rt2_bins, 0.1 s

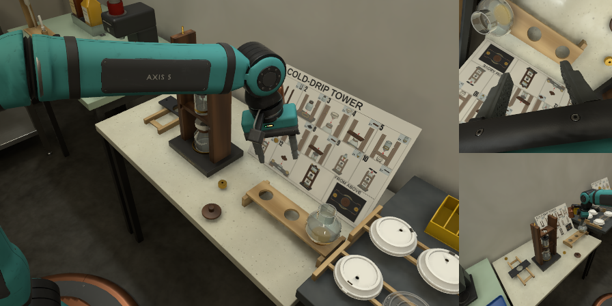R 545 -386 244, 14 -21 -97, -40 88 -25, 64. Base. Camera -48 -600 804, 65 37 -67, 50 -87 0

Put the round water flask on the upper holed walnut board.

0 127 111 121 135 132 118 108 128 128 128
